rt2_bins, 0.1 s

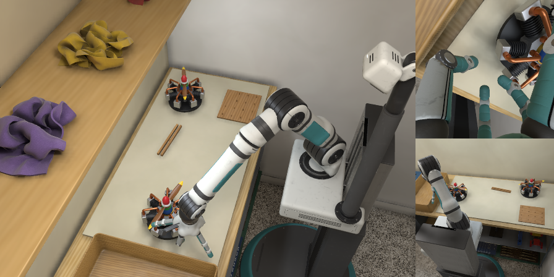R 469 354 126, 16 -14 -98, -18 -98 11, 44, tips 0 -30 146, 113 -36 129, 18 24 146, -18 24 146, -113 -37 129. Base. Camera 172 1082 1487, 19 -64 -74, -96 -28 0

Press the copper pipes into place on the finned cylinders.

0 128 128 120 128 128 128 184 128 128 128 128 128 128 128 128 128 128 128 128 128 128 128 128 128 128
